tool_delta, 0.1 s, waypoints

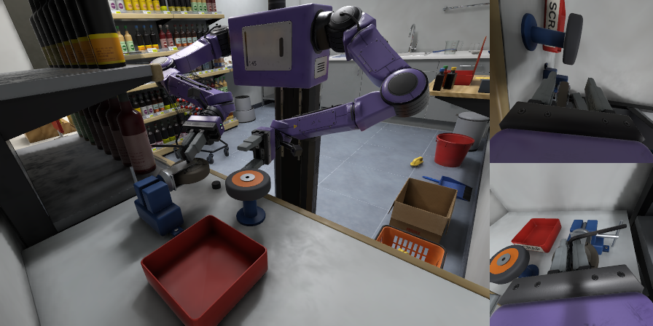R -163 234 536, -37 34 -86, -92 0 40, 12. L -20 270 552, -55 0 -84, 0 -100 0, 56. Base. Camera 1252, -4 45 89, 100 8 0

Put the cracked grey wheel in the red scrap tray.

R527500490500499500488 L500501500500500500500 B500500500
